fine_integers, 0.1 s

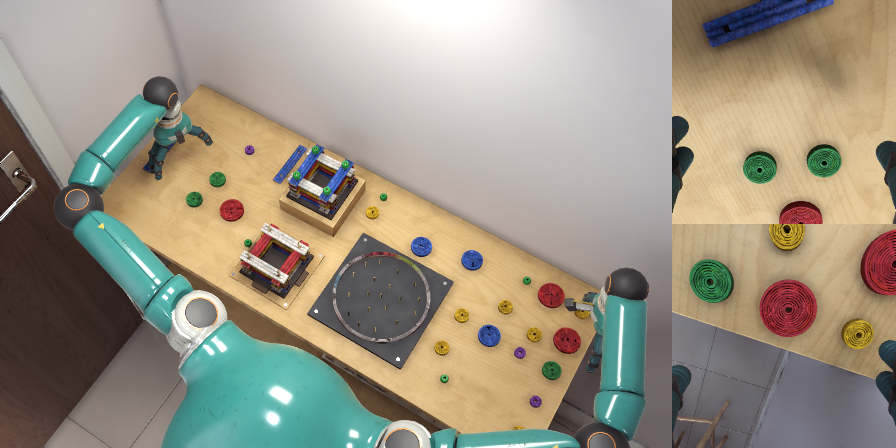R 550 -421 85, 1 0 -100, 92 40 1, 126, tips 0 -74 145, 12 72 146, -12 73 146. L 440 575 87, -1 0 -100, 94 -35 -1, 126, tips 0 74 146, 12 -73 147, -12 -72 147. Base. Camera -199 -310 1612, 39 27 -88, 54 -84 -2
54951,-42058,8521,17233,26202,88,12610,0,-7422,14535,1152,7243,14639,-1151,7271,14614,43990,57486,8681,-25750,-17922,125,12610,0,7375,14552,1151,-7289,14660,-1151,-7204,14701,0,0,0

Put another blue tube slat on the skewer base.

54987,-42075,8481,17235,26205,77,12610,0,-7411,14541,1151,7233,14647,-1151,7331,14619,44842,62589,7681,-23773,-20368,63,12610,0,7449,14561,1152,-7279,14668,-1151,-7194,14709,-1,8,0
